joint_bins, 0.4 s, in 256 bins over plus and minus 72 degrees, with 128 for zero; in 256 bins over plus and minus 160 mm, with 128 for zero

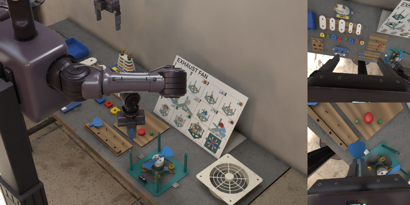R joints 90 48 -126 122 -58 -18 -71, 327 -191 131, 0 0 -100, 76 -65 0, 11. L joints 136 20 -124 91 -75 42 153, 510 115 466, 0 0 -100, 0 -100 0, 110. Torso joints 924. Base. Camera -576 -1173 1452, 55 52 -65, 68 -73 -1

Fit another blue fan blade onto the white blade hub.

125 162 132 123 128 130 42 0 128 128 128 128 128 128 128 255 128 128 128 128
